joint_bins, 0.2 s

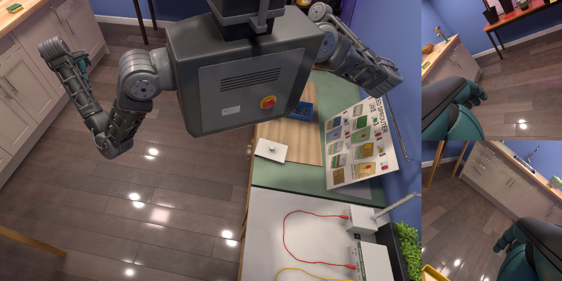R joints -30 57 33 126 92 -80 -50, 354 -373 1111, 2 -2 -100, 43 90 -1, 58, tips 15 -2 125, 15 98 126, 6 44 75, -10 40 66. L joints 3 26 36 119 42 -98 -9, 438 487 1140, 3 -8 -100, -100 -3 -3, 96, tips 15 24 117, 21 -116 117, 4 -118 119, -13 -118 115. Torso joints 671. Base. Camera -484 203 1775, 57 -15 -81, -27 -96 -2

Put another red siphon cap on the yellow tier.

140 132 102 110 119 148 102 114 128 131 128 128 122 128 128 128 128 128 128 128 128 128 128 128 128 128 128 255 128 128 128 128 128 128 128 128 128 128 128 128 128 128 128 128
